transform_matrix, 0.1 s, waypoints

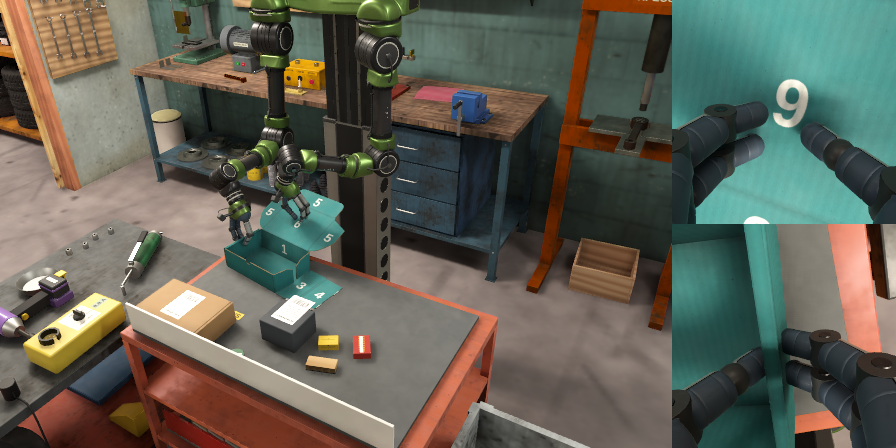R 482 -93 895, 10 4 -99, -12 -99 -6, 3, tips 0 -15 144, 12 5 144, -12 5 145. L 333 47 962, -13 24 -96, -4 -97 -24, 21, tips 0 19 145, 12 -18 147, -12 -19 146. Base. Camera 1650 1180 1968, -69 -51 -52, -57 82 -4
right matrix: 0.987 -0.124 0.099 0.482 -0.128 -0.991 0.044 -0.093 0.093 -0.056 -0.994 0.895; gripper: 0.003; thumb: 0.000 -0.015 0.144; index: 0.012 0.005 0.144; middle: -0.012 0.005 0.145
left matrix: 0.991 -0.036 -0.125 0.333 -0.004 -0.970 0.244 0.047 -0.130 -0.241 -0.962 0.962; gripper: 0.021; thumb: 0.000 0.019 0.145; index: 0.012 -0.018 0.147; middle: -0.012 -0.019 0.146
base: 0.000 0.000 0.000

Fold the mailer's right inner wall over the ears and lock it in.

right matrix: 0.988 -0.125 0.093 0.481 -0.129 -0.991 0.042 -0.094 0.086 -0.054 -0.995 0.887; gripper: 0.000; thumb: 0.000 0.012 0.129; index: 0.012 -0.015 0.134; middle: -0.012 -0.017 0.133
left matrix: 0.991 -0.037 -0.127 0.351 -0.006 -0.971 0.240 0.045 -0.132 -0.237 -0.962 0.981; thumb: 0.000 0.020 0.146; index: 0.012 -0.019 0.147; middle: -0.012 -0.019 0.147
